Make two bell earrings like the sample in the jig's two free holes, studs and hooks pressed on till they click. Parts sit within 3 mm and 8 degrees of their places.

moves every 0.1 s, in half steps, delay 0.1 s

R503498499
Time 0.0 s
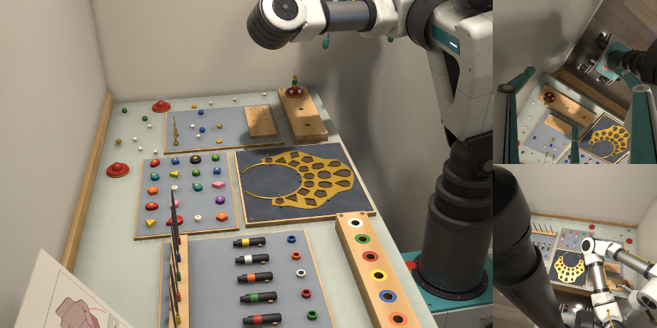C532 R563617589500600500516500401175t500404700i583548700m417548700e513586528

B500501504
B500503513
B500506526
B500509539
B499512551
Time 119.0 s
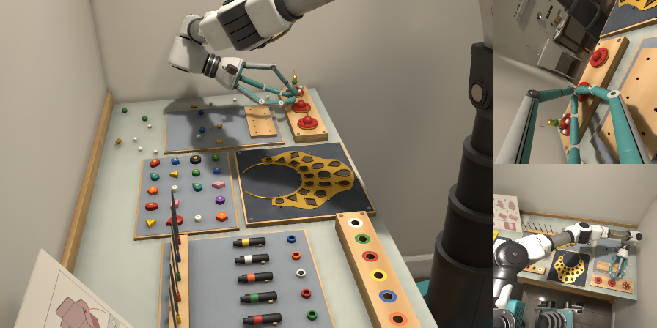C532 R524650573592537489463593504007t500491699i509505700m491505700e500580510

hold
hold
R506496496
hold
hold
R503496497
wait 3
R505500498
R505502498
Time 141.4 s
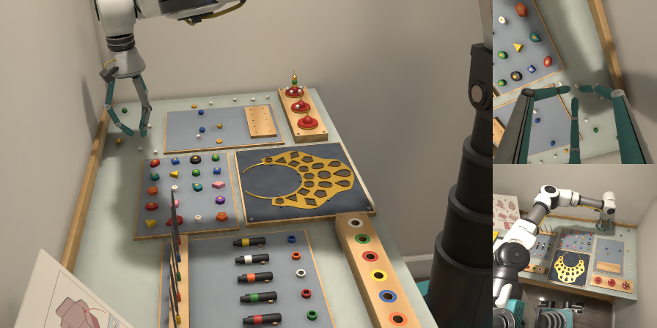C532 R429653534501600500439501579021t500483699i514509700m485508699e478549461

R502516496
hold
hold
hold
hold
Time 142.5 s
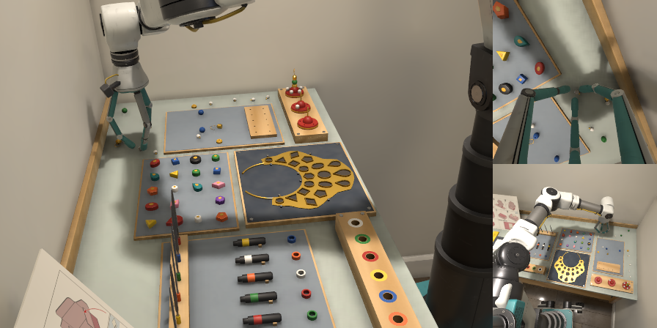C532 R431661534500600500441500581021t500483699i514509700m485508699e478552462

R505512498
hold
hold
Ri501500500
R503498499
hold
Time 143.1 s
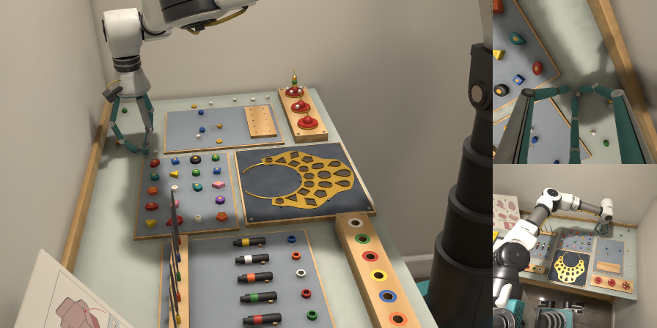C532 R431662534500600500441500581022t500483699i515509700m485508699e478553462

hold
R503496499
hold
Ri502501500
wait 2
Rt500502501i498499501m502499501
hold
Rt500502501m502499501
Rt500504500i498499501m503498500
Rt500504499i497499500m504498499
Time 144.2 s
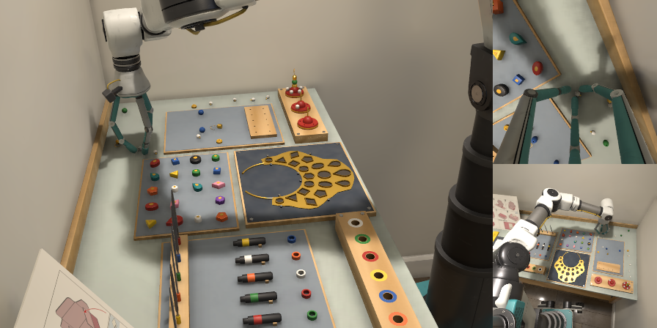C532 R431662534500600500441500581017t500486701i514508701m488507700e478553462

Rt500505499m504498499
Ri498499500m503498499
Rm502499500
Rt500501500
hold
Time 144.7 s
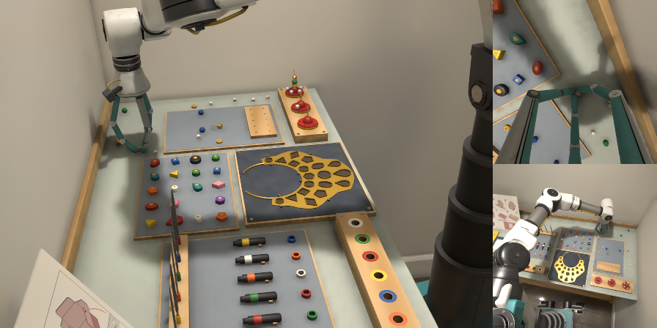C532 R431662534500600500441500581010t500491700i513508701m492505700e478553462

hold
R503496499
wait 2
Ri496497499
Ri495496498
Ri495497498
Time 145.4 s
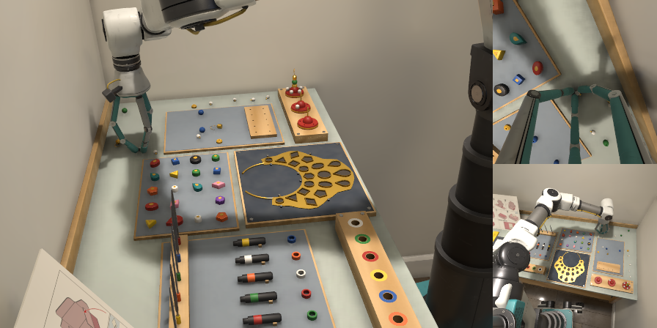C532 R431662534500600500441500581008t500491700i510505700m491505700e478553463

Ri494497498m503499499
Ri494499498m505499499
Ri494500498m506499498
Ri493501499m507500498
Ri494501499m507501498
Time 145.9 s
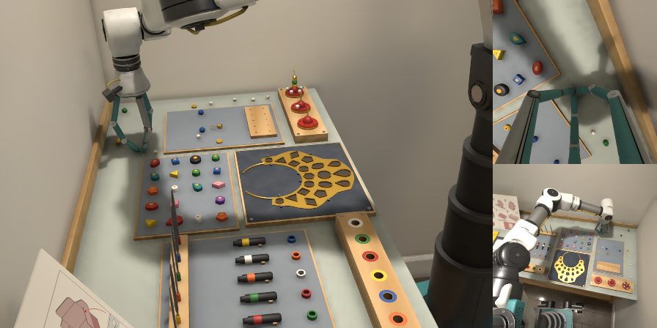C532 R431662534500600500441500581006t500491700i509505700m491504700e478553463

hold
hold
R506476500501498498500
R516456504500496496500
R544444520499490487500
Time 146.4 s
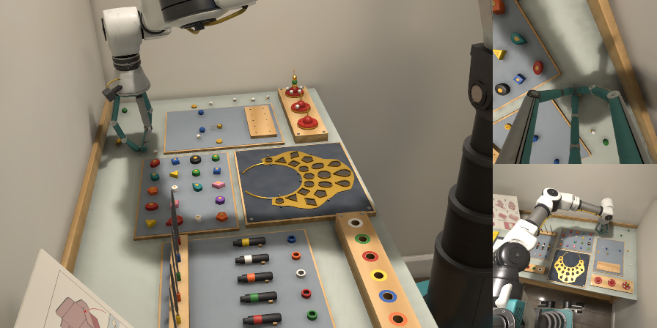C532 R432658534502600500440501580007t500491700i509506700m491505700e478551462

R574450535496484479500
R598464546493480469500
R608476553491476464500
R608486553489474459500e510542560
R606488552487472458500
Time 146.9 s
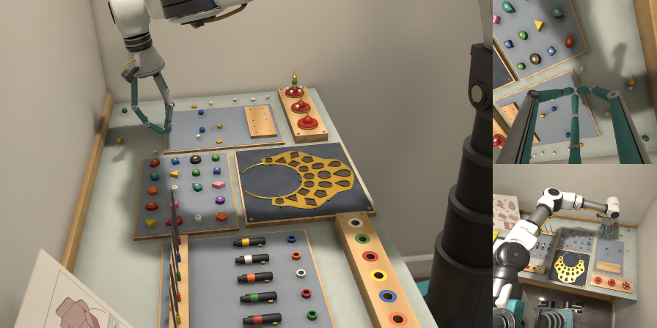C532 R450652543521598497431517571007t500491700i509506700m491505700e478553467

R603492551483470456500
R599494549481470456500
R597492548480472455500
R597492548480472455500
R598494546477474456500
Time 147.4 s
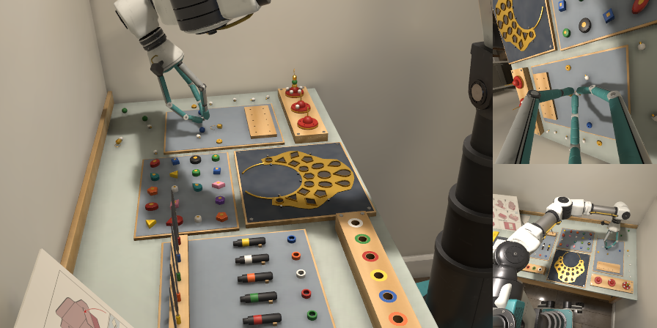C532 R474650554554584493429550550007t500491700i509506700m491505700e482561482

R597494548475474455500
R600496547472476456500
R601496548472478456500
R604496547472480458500
R608496548471482460500
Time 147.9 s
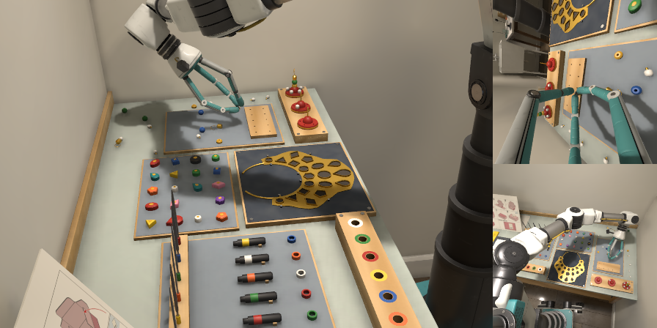C532 R495649564578561490443577527007t500491700i509506700m491505700e489569500

R612498548470484462500
R615500547471488465500
R609502540475490470500
R600506530481492477500
R585510513487494484500
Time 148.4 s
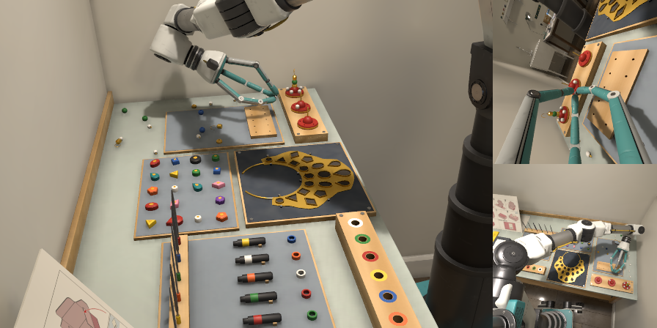C532 R517649573591540487460591507007t500491700i509506700m491505700e501575516

R566514501
R541510495
hold
R510498496
hold
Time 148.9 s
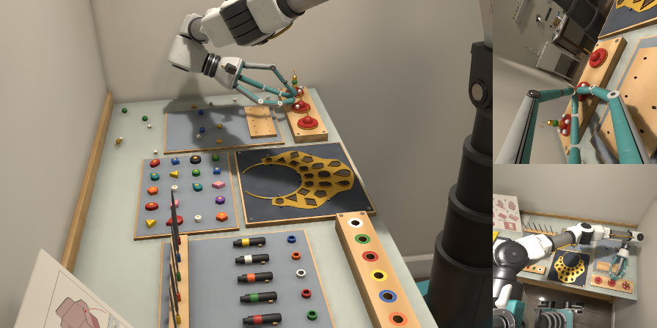C532 R524650573592538487463593505007t500491700i509506700m491505700e501578513

hold
hold
R503498497
R504500500
R504502500
R507502499
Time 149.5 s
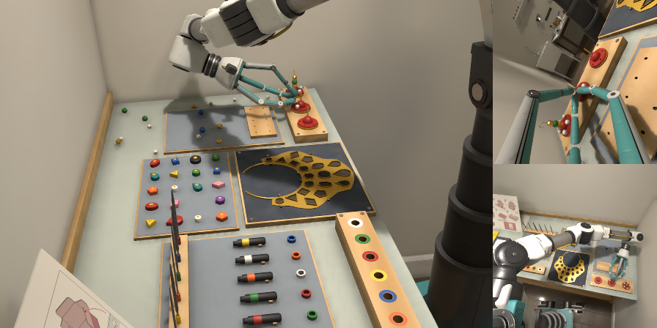C532 R524651573592538487463593505007t500491700i509506700m491505700e501579513

R507504499
R506506496
R505506498
R505504498
R505502498
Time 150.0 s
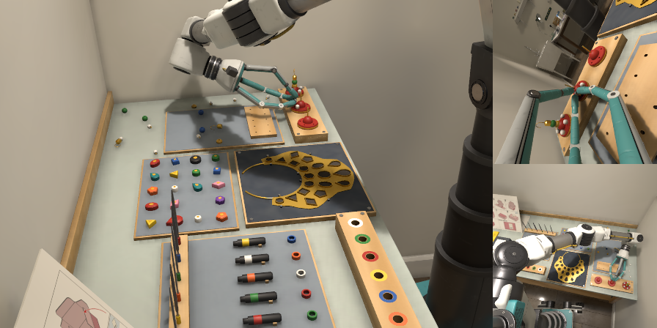C532 R524653574592538488463593505007t500491700i509506700m491505700e503579515

R506500496
R506500496
R504500495
R504500495
hold
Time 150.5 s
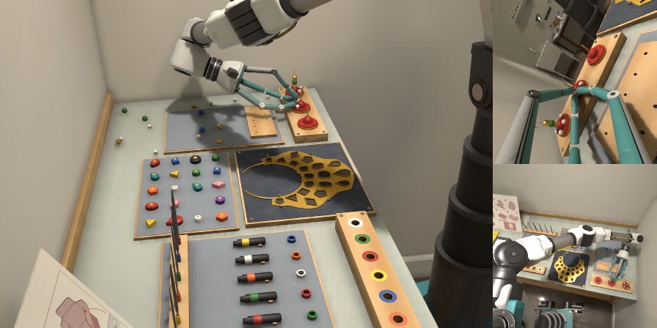C532 R525653574592538487463593505006t500491700i509505700m491504700e503580516

hold
R504496495
hold
hold
hold
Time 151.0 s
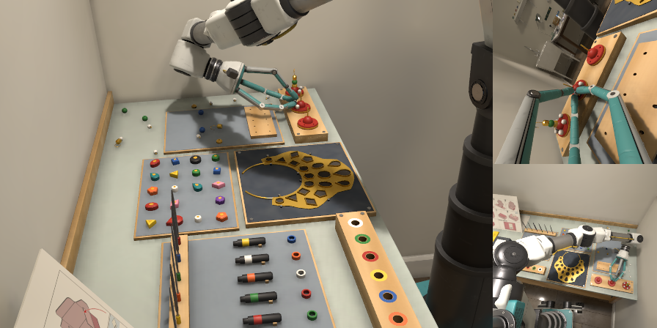C532 R524653573592538487463593505006t500491700i509505700m491504700e503580516

R505496498
hold
Ri495500499m505501499
Ri498500500m502500500
Rt500499500i500501500m499500500
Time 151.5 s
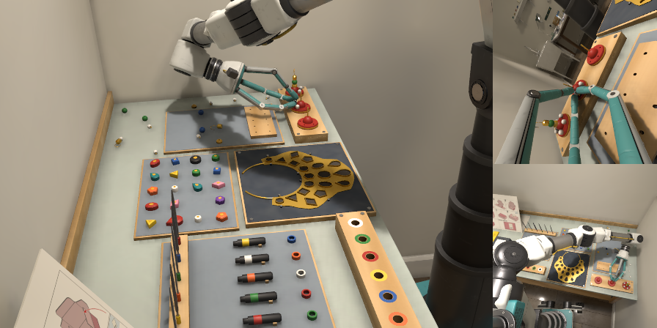C532 R525653574592538487463593505006t500491700i509505700m491504700e503579516

Rt500498500i501501500m499501500
R504492495t500497500i502502500m498502500
R500488496t500497500i502502500m498502500
R494486498t500495500i504503500m496503500
R485486500t500495500m496503500
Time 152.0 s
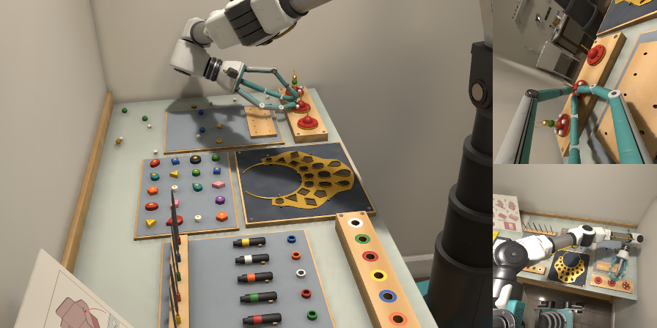C532 R524653573592538487463593505013t500488700i512507700m488506700e503579516

R480486502t500496500i503502499
R485488500i501501499
hold
R503492493
hold
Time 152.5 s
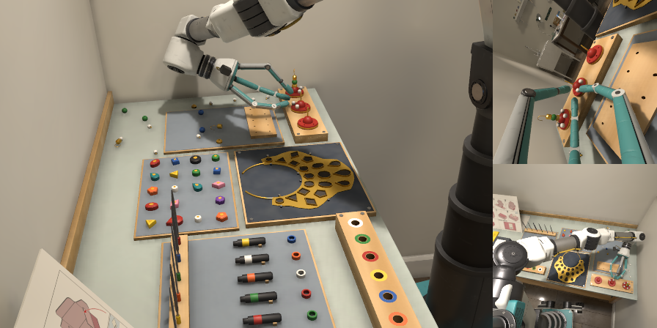C532 R520652575592537488463593505022t500483700i515509699m485508700e508577524

hold
hold
hold
R498486499501500507500t500497500i502501500m498502500
R496478498504500512500t500492500i507504500m493505500
R500474494506502522500t500487500i511507500m489507500
